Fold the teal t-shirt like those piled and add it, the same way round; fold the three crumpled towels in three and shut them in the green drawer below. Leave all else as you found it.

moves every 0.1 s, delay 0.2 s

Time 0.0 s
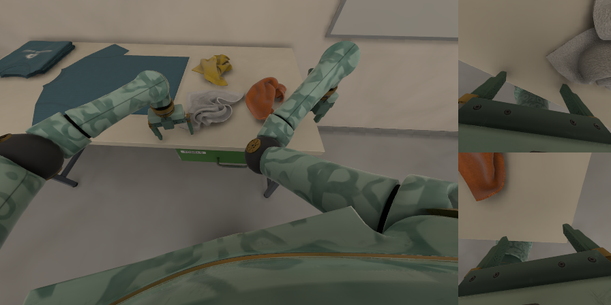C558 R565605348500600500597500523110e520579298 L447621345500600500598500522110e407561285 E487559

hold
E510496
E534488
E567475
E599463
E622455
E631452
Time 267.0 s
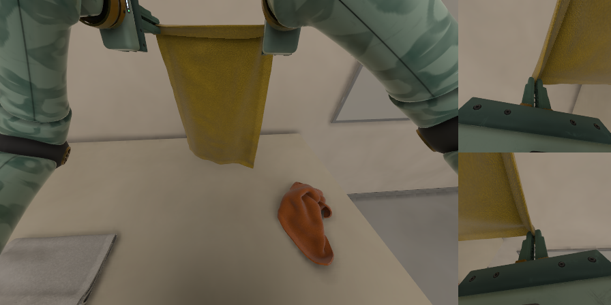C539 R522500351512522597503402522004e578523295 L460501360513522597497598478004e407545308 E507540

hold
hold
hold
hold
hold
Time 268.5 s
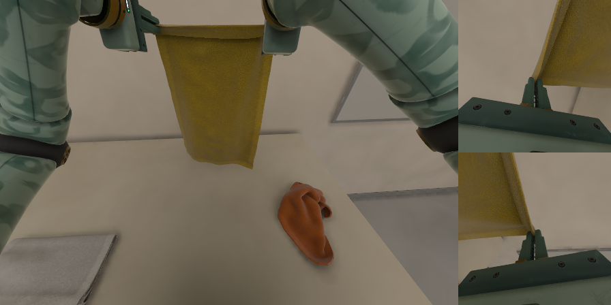C539 R522500351512522597503402522004e579523294 L460501360513522597497598478004e407544308 E507540

hold
hold
hold
hold
hold
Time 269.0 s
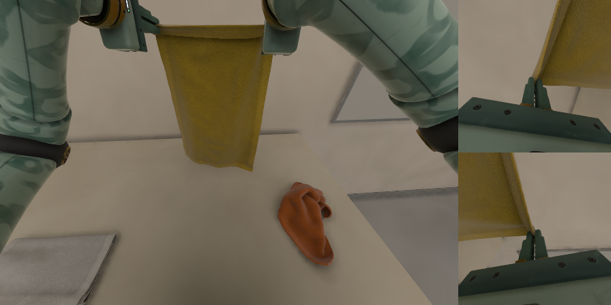C539 R522500351512522597503402522004e579523294 L460501360513522597497598478004e407544308 E507540

hold
hold
hold
hold
hold
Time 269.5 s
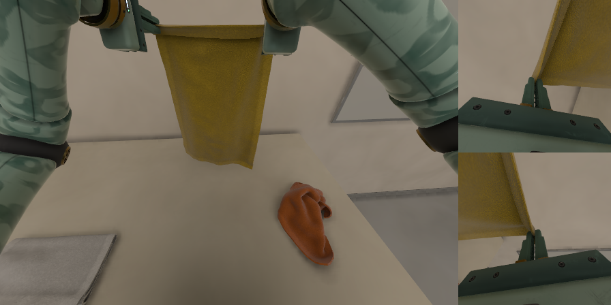C539 R522500351512522597503402522004e579523294 L460501360513522597497598478004e407544308 E507540

hold
hold
hold
hold
hold
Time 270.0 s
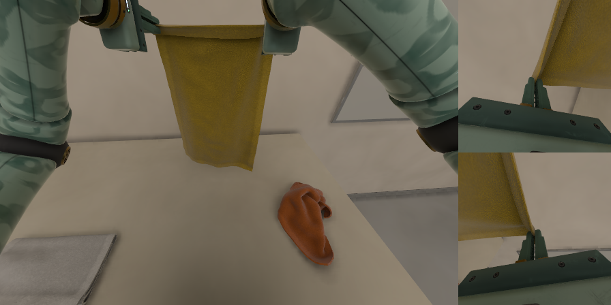C539 R522500351512522597503402522004e579523294 L460501360513522597497598478004e407544308 E507540

hold
hold
hold
hold
hold
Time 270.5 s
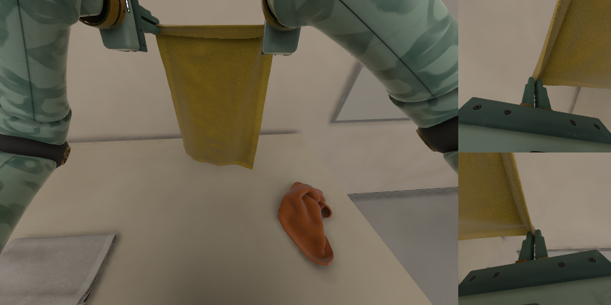C539 R522500351512522597503402522004e579523294 L460501360513522597497598478004e407544308 E507540

hold
hold
hold
hold
hold
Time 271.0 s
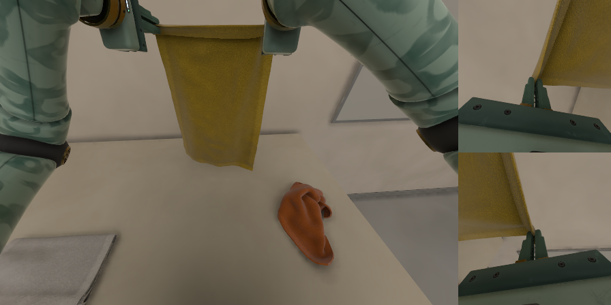C539 R522500351512522597503402522004e579523294 L460501360513522597497598478004e407544308 E507540

hold
hold
hold
hold
hold
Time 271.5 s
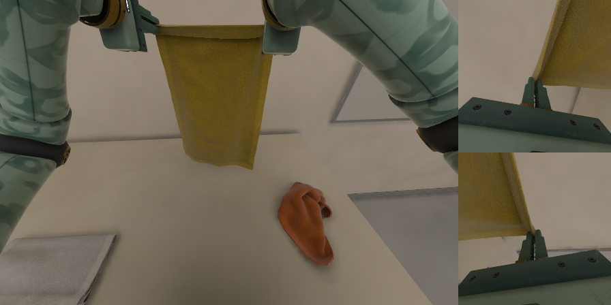C539 R522500351512522597503402522004e579523294 L460501360513522597497598478004e407544308 E507540

hold
B497501502
B488505509
B476511519
B466516528
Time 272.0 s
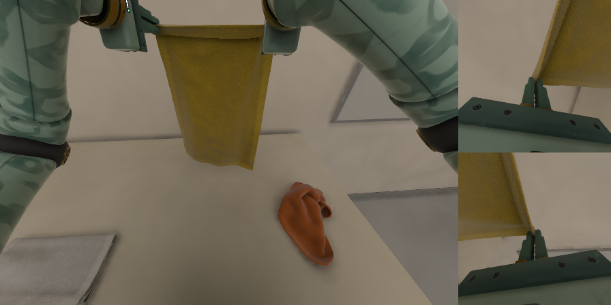C539 R522500351512522597503402522004e578523294 L460501360513522597497598478004e407544307 E507540

B458519533
B455520536
B456519535
B460517531
B469514525
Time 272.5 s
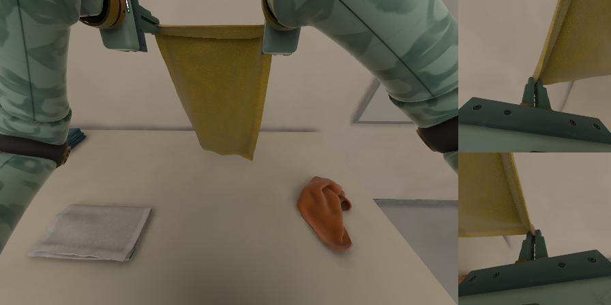C539 R522500351512522597503402522004e579523294 L460501360513522597497598478004e408544308 E507540

B480509516
hold
hold
hold
hold
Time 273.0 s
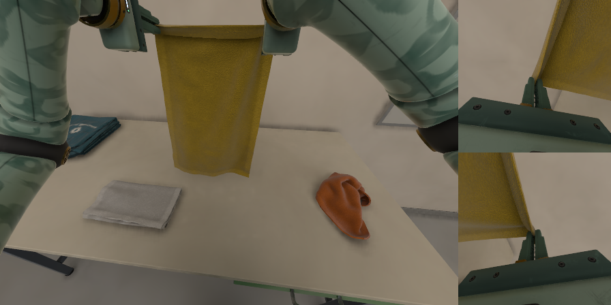C539 R522500351513522597503402522004e579524295 L460501360513522597497598478004e408545308 E507540

hold
hold
hold
hold
hold
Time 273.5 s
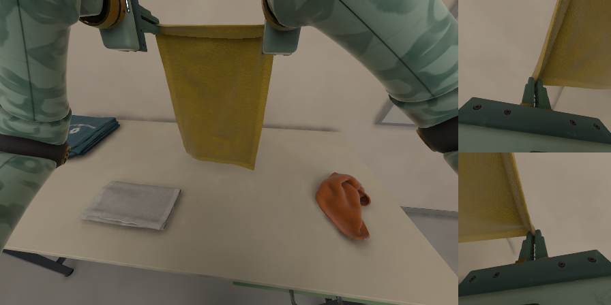C539 R522500351512522597503402522004e579523295 L460501360513522597497598478004e407544308 E507540

hold
hold
hold
hold
hold
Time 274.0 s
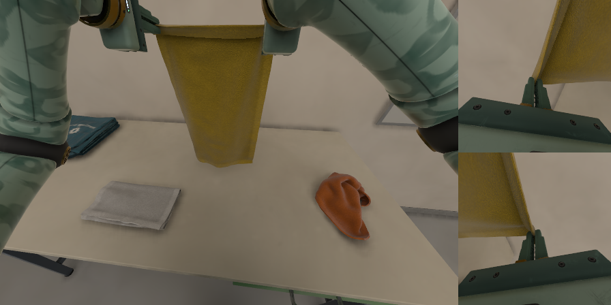C539 R522500351512522597503402522004e579523295 L460501360513522597497598478004e407544308 E507540

hold
hold
hold
hold
hold
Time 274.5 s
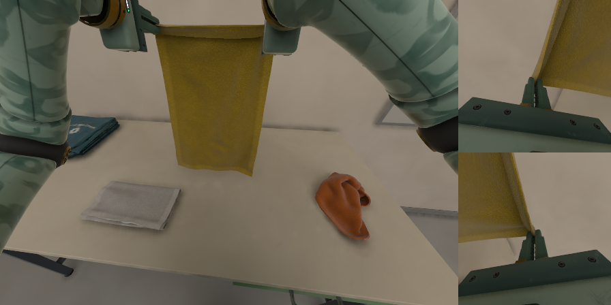C539 R522500351512522597503402522004e579523295 L460501360513522597497598478004e407544308 E507540

hold
hold
hold
hold
hold
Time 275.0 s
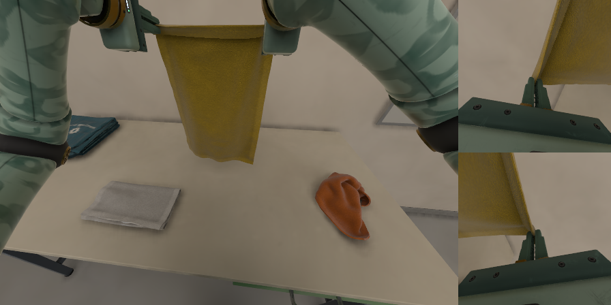C539 R522500351512522597503402522004e579523294 L460501360513522597497598478004e407544308 E507540

hold
hold
hold
hold
hold
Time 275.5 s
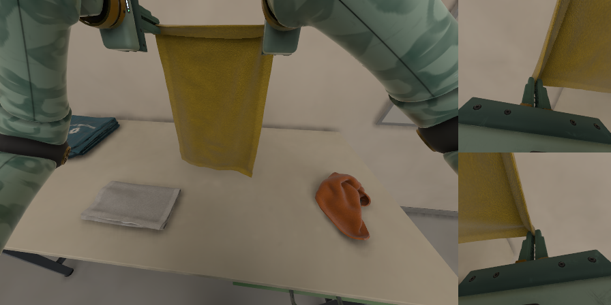C539 R522500351512522597503402522004e579523295 L460501360513522597497598478004e407544308 E507540

hold
hold
hold
hold
hold
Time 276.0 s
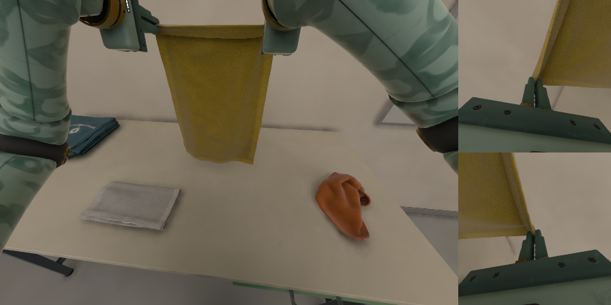C539 R522500351512522597503402522004e579523295 L460501360513522597497598478004e407544308 E507540

hold
hold
hold
hold
hold
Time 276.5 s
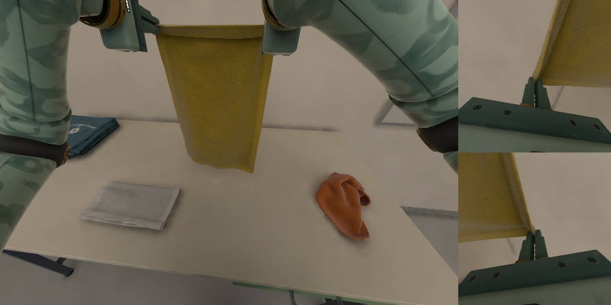C539 R522500351512522597503402522004e579523295 L460501360513522597497598478004e407544308 E507540

hold
hold
hold
hold
hold
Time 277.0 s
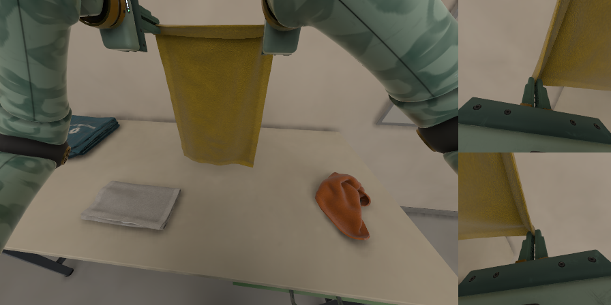C539 R522500351512522597503402522004e579523295 L460501360513522597497598478004e407544308 E507540

hold
hold
hold
hold
hold
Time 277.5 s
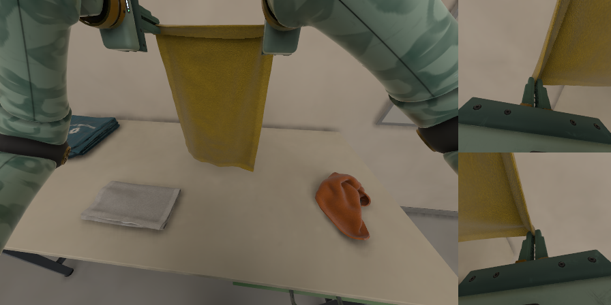C539 R522500351512522597503402522004e579523295 L460501360513522597497598478004e407544308 E507540

hold
hold
hold
hold
hold
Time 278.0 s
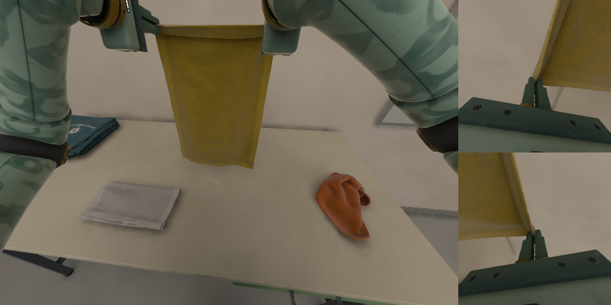C539 R522500351512522597503402522004e579523295 L460501360513522597497598478004e407544308 E507540

hold
hold
hold
hold
hold
